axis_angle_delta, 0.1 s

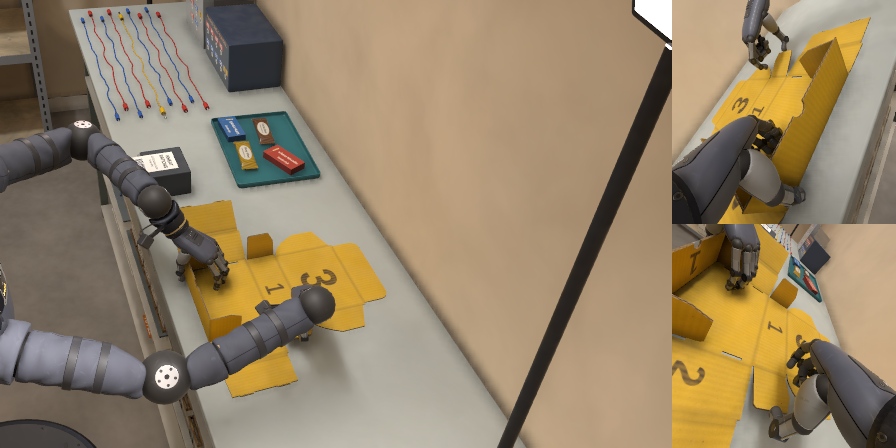R 695 -173 37, 6 8 -99, 26 96 9, 39, tips 14 9 114, 15 82 114, 6 43 74, -10 40 66, -22 39 59. L 529 38 16, 1 -1 -100, -82 57 -2, 69, tips 16 -3 125, 20 -87 125, 3 -86 124, -12 -82 122, -27 -84 109. Base. Camera 215 -1194 1260, 36 68 -64, 92 -39 10

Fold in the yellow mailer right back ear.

right position: 0.2 1.6 1.3; rotation: 0.83 0.51 0.22 0.5; gripper: 2.3; thumb: 0.3 0.6 -0.2; index: 0.0 0.0 0.0; middle: 0.0 0.0 0.0; ring: 0.0 0.0 -0.1; little: 0.0 0.0 0.0
left position: -0.3 0.3 -2.1; rotation: 0.53 0.85 -0.04 4.0; gripper: 6.8; thumb: 0.0 -0.1 0.0; index: 0.1 0.0 0.1; middle: 0.0 0.0 0.1; ring: 0.0 0.0 0.0; little: 0.0 0.0 0.0
base: 0.0 0.0 0.0
